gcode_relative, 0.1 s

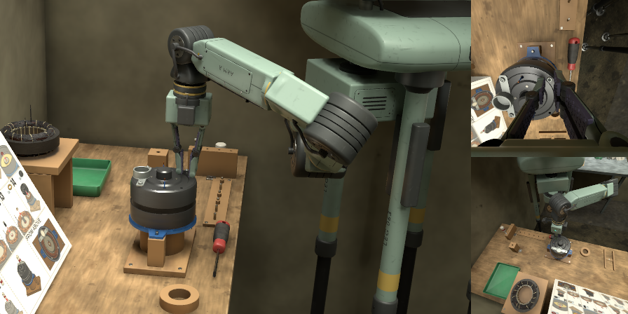R 509 -19 181, 0 0 -100, -91 42 0, 14. Base. Camera 954 1372 768, -34 -87 -36, -94 34 6

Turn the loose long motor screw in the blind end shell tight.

G91 G1 X-1.4 Y0.6 Z0.2 A0.1 B0.0 C12.1 S14.3
